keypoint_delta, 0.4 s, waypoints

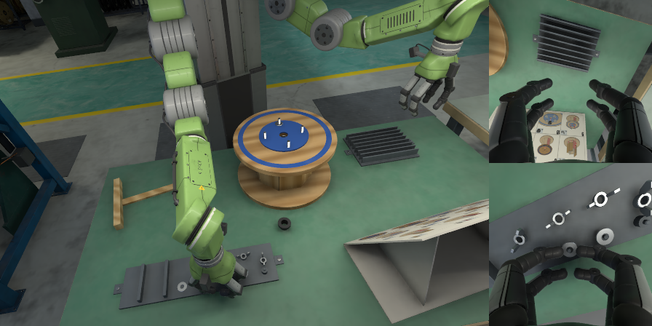R -115 647 270, 0 100 0, 98 0 -21, 16, tips 18 -16 131, 18 15 131, -18 12 129, -18 -13 129. L 454 450 665, -1 100 1, 94 0 34, 55, tips 18 36 147, 18 -36 147, -18 -36 147, -18 36 147. Base. Camera 660, -6 68 73, 100 9 0

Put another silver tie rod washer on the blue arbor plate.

R511453516516501497485501504t500505498i500491496m500493497r500506497 L500500500504500501496500498t500500500m500500500r500500500 B500500500
